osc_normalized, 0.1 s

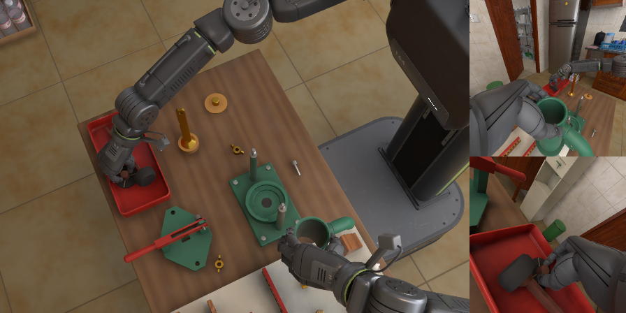R 736 -165 27, 0 0 -100, 94 34 0, 9, tips 13 23 105, 13 52 106, 6 38 53, -8 36 48, -18 35 43. L 480 198 313, -33 -55 -76, -86 51 0, 51, tips 12 -8 105, 18 -72 106, 3 -72 106, -11 -67 102, -23 -68 92. Base. Camera 664 347 1148, -14 -36 -92, -90 43 -3

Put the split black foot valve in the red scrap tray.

[-0.001, 0.001, 0.060, 0.000, 0.000, 0.000, 0.68, -0.001, -0.008, 0.000, 0.000, 0.015, 0.001, 0.000, 0.000, 0.000, 0.000, 0.000, 0.000, 0.000, 0.000, 0.000, 0.000, 0.000, 0.000, 0.000, 0.000, 0.000, 0.09, 0.000, 0.000, 0.000, 0.000, 0.000, 0.000, 0.000, 0.000, 0.000, 0.000, 0.000, 0.000, 0.000, 0.000, 0.000, 0.000, 0.000, 0.000]
